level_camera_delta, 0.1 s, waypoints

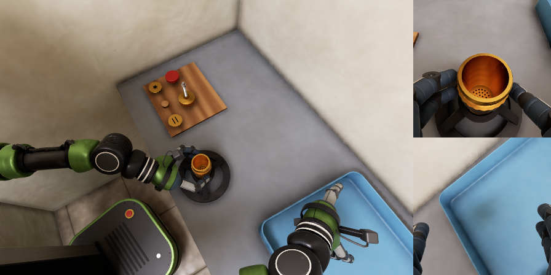R 268 549 39, 67 74 11, -7 21 -98, 126, tips 0 -75 146, 12 74 147, -12 74 147. L -52 613 191, 69 64 33, 43 1 -90, 59, tips 0 39 145, 12 -37 146, -12 -38 146. Base. Camera 1522, -5 91 41, 100 5 0

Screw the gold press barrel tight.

R500500501500500500500 L502500498501454499499t500500500i500500500m500500500 B499500500
